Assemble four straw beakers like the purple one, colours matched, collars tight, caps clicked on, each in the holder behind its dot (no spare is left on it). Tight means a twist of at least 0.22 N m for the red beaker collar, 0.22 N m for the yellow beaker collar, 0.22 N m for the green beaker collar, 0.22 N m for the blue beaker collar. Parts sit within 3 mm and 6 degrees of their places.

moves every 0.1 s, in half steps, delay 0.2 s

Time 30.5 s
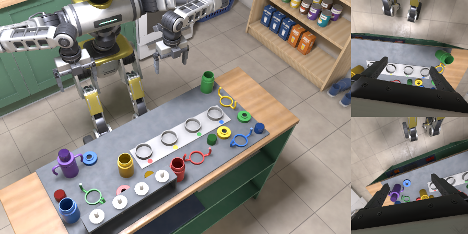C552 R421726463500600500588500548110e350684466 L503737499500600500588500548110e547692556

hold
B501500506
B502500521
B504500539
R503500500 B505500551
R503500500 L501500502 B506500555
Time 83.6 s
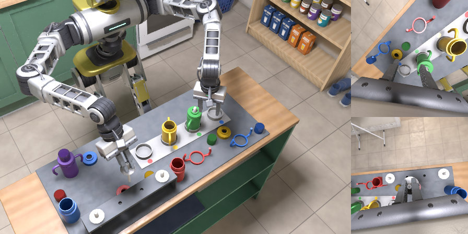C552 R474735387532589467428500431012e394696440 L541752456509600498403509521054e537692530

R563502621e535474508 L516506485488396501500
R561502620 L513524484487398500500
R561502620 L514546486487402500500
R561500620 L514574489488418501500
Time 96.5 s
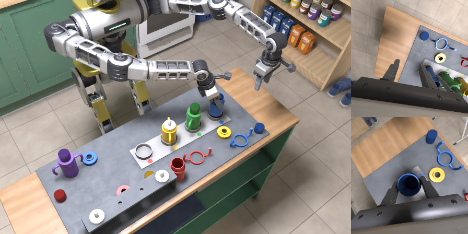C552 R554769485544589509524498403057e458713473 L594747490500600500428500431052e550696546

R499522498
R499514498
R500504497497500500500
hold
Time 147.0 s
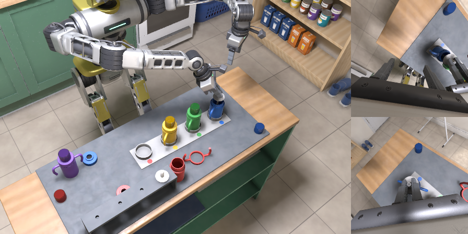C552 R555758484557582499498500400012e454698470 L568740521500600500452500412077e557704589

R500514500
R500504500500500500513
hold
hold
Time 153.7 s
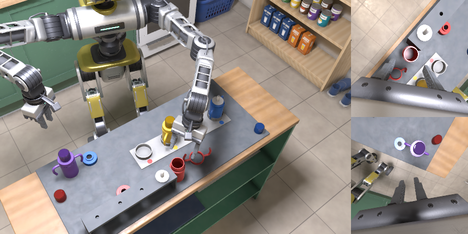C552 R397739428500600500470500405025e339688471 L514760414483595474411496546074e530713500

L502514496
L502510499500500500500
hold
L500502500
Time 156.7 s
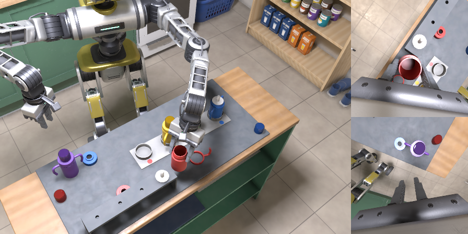C552 R397739428500600500470500405025e339688471 L512754410482594471415500552056e526710497

L441492544
L414500562e541496526
L397510573e533494525
L396522575e520500515
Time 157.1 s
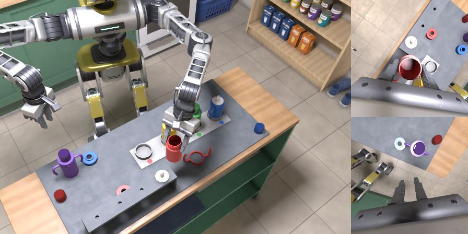C552 R397739428500600500470500405025e339688471 L505746415482594470415500552056e530707500

L413550564
L435576546
L463584527
L485574510
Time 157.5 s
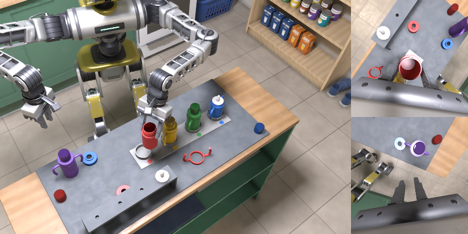C552 R397739428500600500470500405025e339688471 L483751430483594470415501552056e535707504

L497550502
L500524500
hold
hold
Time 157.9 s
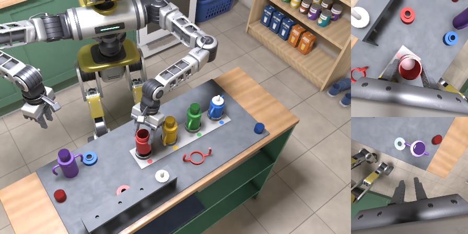C552 R397739428500600500470500405025e339688471 L478767433482594471415500552056e535715504

hold
R500488500 L500504500
R500478500 L500510500
R500484500 L500518503
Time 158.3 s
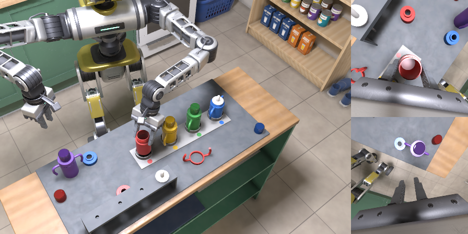C552 R397739428500600500470500405025e339688471 L478768433482594471415500552056e535715504

L498524501
R500500500 L500524500
L500520500
L500512500
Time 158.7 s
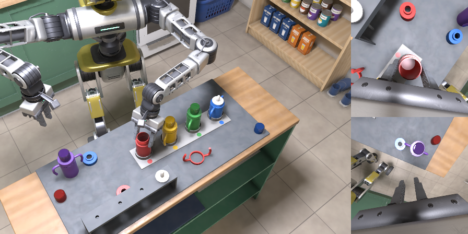C552 R397736428500600500470500405025e339687471 L478772433482594471415500552056e535717504

R503500500502500499500 L500506500
R517498499503498490500
R538496496505496481500 L500502500500500500514
R568492490512492463500
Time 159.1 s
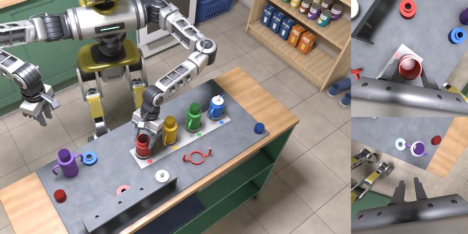C552 R398736428501600501470501405025e340687471 L478775433482594471415500552056e535718504

R597486487516490446500 L500500500
R611482486516488439500e523518474
R616480485515488435540 L500496500
R617476484515490432540 L500482500
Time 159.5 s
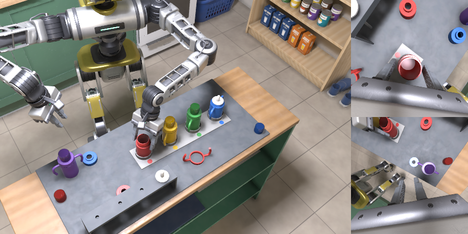C552 R415734426532594511479519404025e342690467 L478775433482594471415500552070e535718504

R614476484515490432533 L500462500
R614474484512492432500 L503444500
R613472482511494430500 L507438499
R610472482511494430500 L530458496504498499500
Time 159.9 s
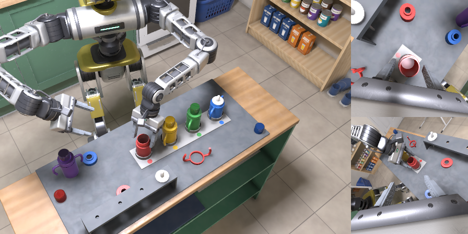C552 R440729423571566526501536407076e349697460 L478769433482594471415500552070e536716504

R605472481511496433500e560570470 L561482493508496497500
R596474483509500440500e563562476 L598498492511494494500
R580478485506500449500e563560483 L624502489512492493504e526494520
R551486490504500466500e547546491 L634500489513492494500e519492518
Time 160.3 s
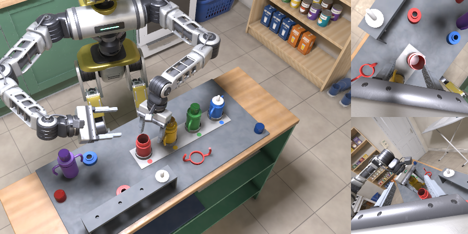C552 R464722420592521533524538410076e361712453 L488761432485595474414500550070e537712505

R522492495504500482500 L634500489514492492500
R507498499 L625510491514492492500
R502500499499502498500 L608514489509492493500
R500500500 L573540493506494495500
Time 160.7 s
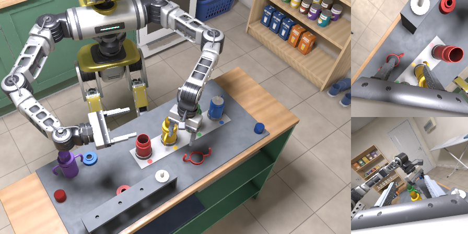C552 R473720418594500534532535412076e371721451 L517762430491598483411499545074e542711509

R498500501500500500500 L539560497505498496500
L514558499
L503540498
R500500500 L500520500
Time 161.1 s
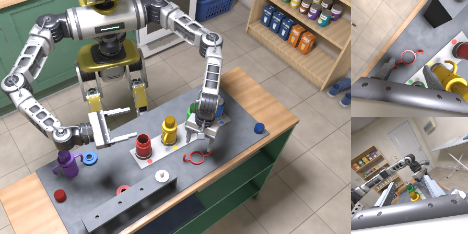C552 R474720418594500533531534411076e371721451 L531769430493599488409499542074e541714508

L500506500
hold
hold
L497510500
L496522498
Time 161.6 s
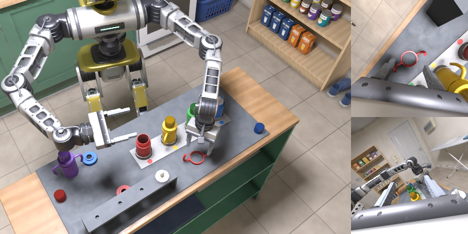C552 R474720418594500534532534411076e371721451 L531775429494599488409500542074e540717508

L497540500
L500554500
L500558500
L499552498
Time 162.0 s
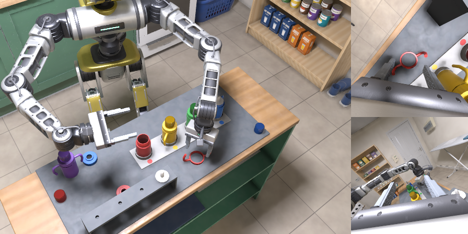C552 R473720418594500534532534411076e371721451 L531780429494599488409500542074e540719508

L499534498
L502516499
L501506502
L500502500499498498460
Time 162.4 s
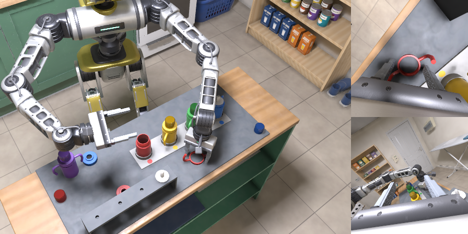C552 R474720418594500534531534411076e371721451 L531791429494599488409500542074e538724507

L500500500499498498460
L500500500500500500460
L500500500500500500490
L500500500500500500490
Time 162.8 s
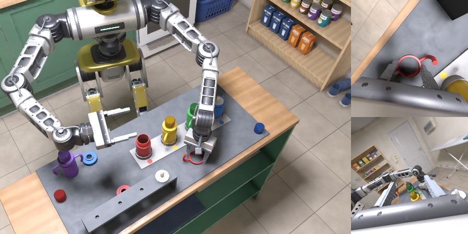C552 R474720418594500534532534411076e371721451 L531791429495599487409500541057e538725507

L500500500500500500490
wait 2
L500496500
L500480500
L500458500500500503500
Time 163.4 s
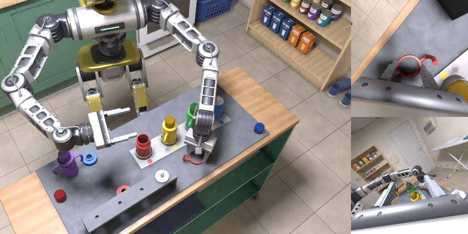C552 R474720418594500534532534411076e371721451 L531792429495599487409500541057e538725507

L489424499497496510500
L473390495493488521500
L453366492490478536500
L434360488488472553500
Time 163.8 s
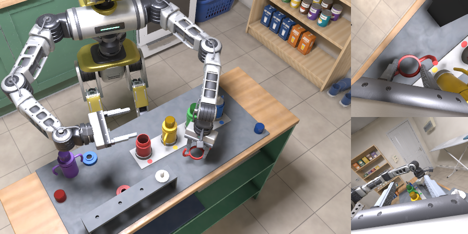C552 R474720418594500534532534412076e371721451 L529779429490598485408496539057e540721508

L426382487488470563500
L423408487492468567500
L420426486495470571500
L423434487499474572500
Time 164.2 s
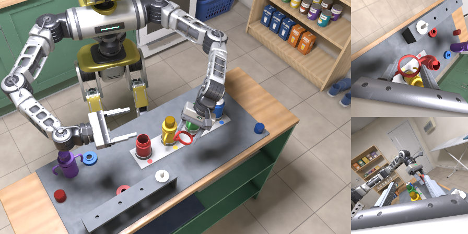C552 R473720418594500534532534411076e371721451 L515751426457585471410462521057e545714513

L424438488501478573500
L427438489503480574500
L427436489505484575500e497544510
L430436489507488573500
